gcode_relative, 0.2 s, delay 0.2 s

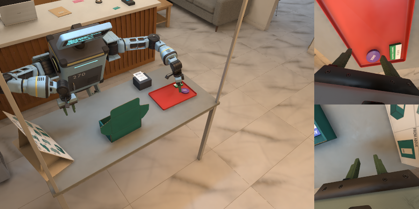R 372 -232 1004, 0 1 -100, -3 -100 -1, 40. L 479 604 906, 14 17 -97, -84 55 -2, 85. Base. Camera 1581 -467 2178, -57 44 -70, 58 81 4

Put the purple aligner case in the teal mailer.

T2 G91 G1 X-0.8 Y5.3 Z-0.1 A0.1 B-0.1 C-0.4 S86.6
